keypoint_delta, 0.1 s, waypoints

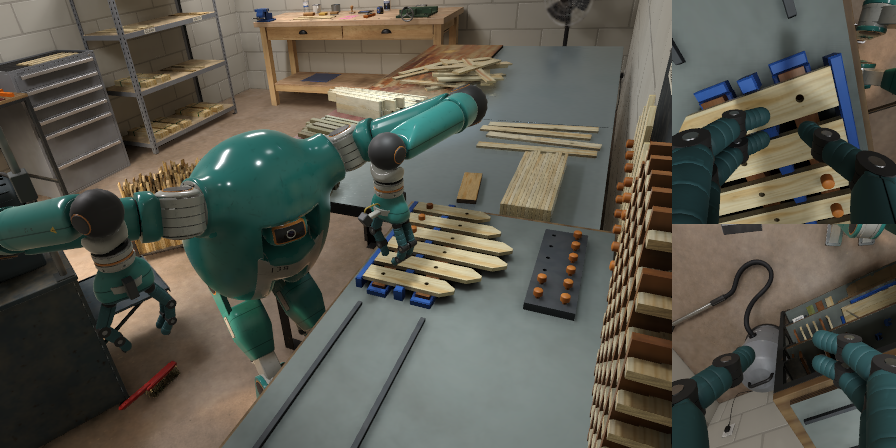R -378 546 624, 0 100 0, 77 0 64, 48, tips 0 -33 145, 12 32 147, -12 32 146. L 66 590 874, 1 100 0, -63 0 77, 23, tips 0 21 146, 12 -20 146, -12 -20 147. Base. Camera 691, -5 50 86, 100 9 0

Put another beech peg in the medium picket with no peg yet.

R500500499497501500504499505t500500500i500499500m500500500 L547495492497500504503500497t500500500i500500500m500500500 B500500500
